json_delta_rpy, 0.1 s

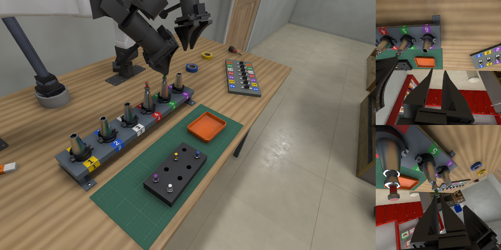R 352 191 162, 30 65 -70, -80 57 19, 10. L 357 320 206, 37 -11 -92, 33 94 2, 26. Camera 686 -269 472, -32 65 -69, 85 52 9

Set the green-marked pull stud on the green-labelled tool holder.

{"right": {"rotation": {"roll": 0.2, "pitch": -0.1, "yaw": 0.0}, "grip": 0.00}}
